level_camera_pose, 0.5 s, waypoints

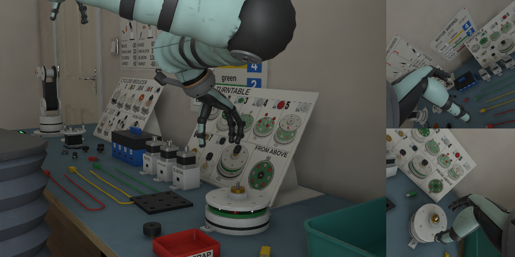R 51 157 835, 0 100 0, 86 0 50, 64, tips 13 2 105, 20 77 106, 6 82 105. L -337 -116 1176, -1 100 0, -65 -1 -76, 81, tips 13 10 103, 18 -89 104, 3 -90 105. Base. Camera 339, 0 16 99, 100 0 0
R513539459500600500586500550064t500500500i500500500m500500500 L416471544499600500435499424081t500500500i500500500m500500500 B500500500

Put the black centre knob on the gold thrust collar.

R490557450500600500582500557044t500510500i500491500m500488500
